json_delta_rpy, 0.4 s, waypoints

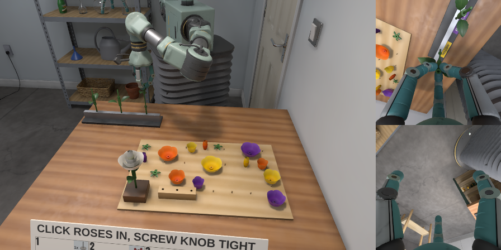R 348 -400 343, 0 0 -100, 0 100 0, 142, tips 0 -82 147, 71 41 147, -71 41 147. L 341 342 187, 1 5 -100, 50 -86 -4, 5, tips 0 11 146, 9 -5 147, -10 -5 146. Base. Camera 492 1307 672, -28 -76 -58, -94 34 0

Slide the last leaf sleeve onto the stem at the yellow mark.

{"right": {"position": {"x": 0.0, "y": 0.1, "z": 0.0}, "rotation": {"roll": 0.0, "pitch": -0.1, "yaw": 0.0}}, "left": {"position": {"x": 1.6, "y": -1.0, "z": -48.8}, "rotation": {"roll": 0.0, "pitch": -0.1, "yaw": -0.1}, "grip": 0.00, "thumb": {"thumb_x": 0.0, "thumb_y": -7.8, "thumb_z": -3.7}, "index": {"index_x": -11.1, "index_y": 6.0, "index_z": -6.2}, "middle": {"middle_x": 10.0, "middle_y": 5.0, "middle_z": -5.0}}}
